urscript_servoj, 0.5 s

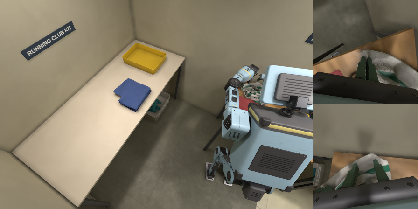R joints 130 14 -106 68 77 -63 58, 716 -84 94, 50 1 -87, 3 -100 1, 40. L joints 120 5 -93 46 -89 87 -99, 658 69 39, 0 1 -100, 64 -77 -1, 4. Torso joints 344. Base. Camera -514 625 1204, 54 14 -83, 25 -97 0
servoj([2.2695, 0.2516, -1.8435, 1.1945, 1.3489, -1.1039, 1.0091]) # right
rq_move(161) # right
servoj([2.0890, 0.0793, -1.6195, 0.8030, -1.5613, 1.5186, -1.7260]) # left
rq_move(245) # left
set_torso([0.344])
set_base([0.000, 0.000, 0.0000])

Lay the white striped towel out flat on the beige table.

servoj([2.1032, 0.2447, -1.6170, 1.0476, -1.5612, 1.5279, -1.7048]) # left
rq_move(251) # left
set_base([0.000, 0.000, 0.0001])
